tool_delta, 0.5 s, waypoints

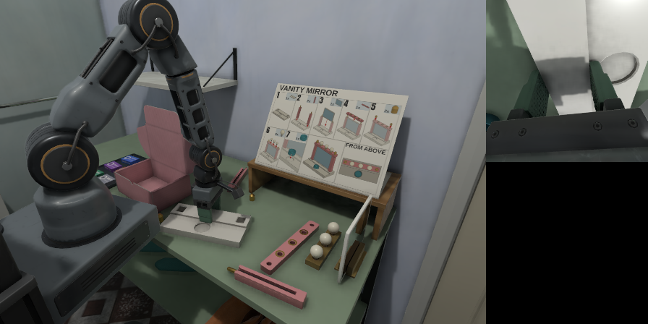R -106 490 692, 0 100 0, -31 0 -95, 53. Base. Camera 523, -1 42 91, 100 1 0

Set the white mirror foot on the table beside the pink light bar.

R508500470499500509490 B500500500
